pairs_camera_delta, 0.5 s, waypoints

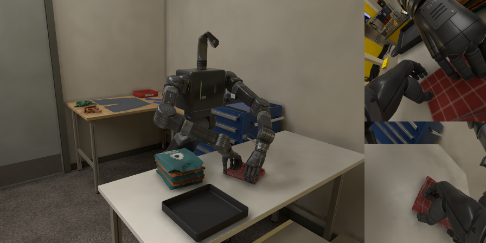R 247 253 1442, 3 94 34, 64 -28 72, 47, tips 15 16 124, 21 78 126, 4 78 125, -12 79 121, -28 80 109. L 344 279 1367, 1 95 32, 64 -25 73, 47, tips 14 -16 125, 21 -78 125, 4 -78 125, -13 -78 122, -28 -80 110. Base. Camera 1482, 2 -96 -29

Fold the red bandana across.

R: position x=-2 y=+13 z=+3 grip=-5 thumb thumb_x=+0 thumb_y=+4 thumb_z=+0 index index_x=+0 index_y=-3 index_z=+0 middle middle_x=+0 middle_y=-2 middle_z=+0 ring ring_x=+0 ring_y=-4 ring_z=+0 little little_x=+0 little_y=-4 little_z=+0 | L: position x=+2 y=+12 z=+5 rotation rx=+0.0 ry=+0.0 rz=+0.0 grip=-5 thumb thumb_x=+1 thumb_y=-4 thumb_z=+0 index index_x=+0 index_y=+2 index_z=+0 middle middle_x=+0 middle_y=+2 middle_z=+0 ring ring_x=+0 ring_y=+4 ring_z=+0 little little_x=+0 little_y=+4 little_z=+0 | base forward=+0 left=+0 turn_left=+0.0
